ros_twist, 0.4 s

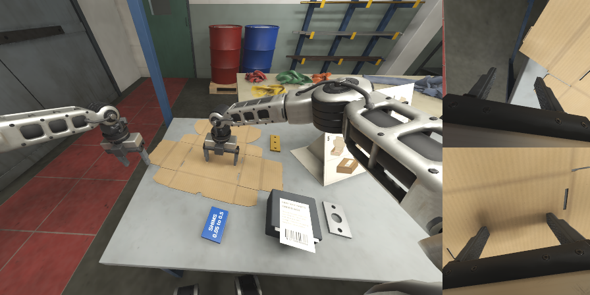R 517 -67 15, 1 0 -100, -32 -95 0, 105. L 526 254 46, 0 -5 -100, -9 -99 5, 70. Base. Head -8 44. Camera 120 -12 473, 71 -10 -69, -14 -99 0

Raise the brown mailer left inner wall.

right_twist: {linear: {x: -0.004, y: 0.034, z: 0.000}, angular: {x: 0.00, y: -0.02, z: 0.35}}
right_gripper: {position: 0.105}
left_twist: {linear: {x: 0.000, y: 0.000, z: 0.000}, angular: {x: 0.00, y: 0.00, z: 0.00}}
left_gripper: {position: 0.070}
cmd_vel: {linear: {x: 0.000, y: 0.000}, angular: {z: 0.000}}
head: {pan: 0.00, tilt: 0.00}
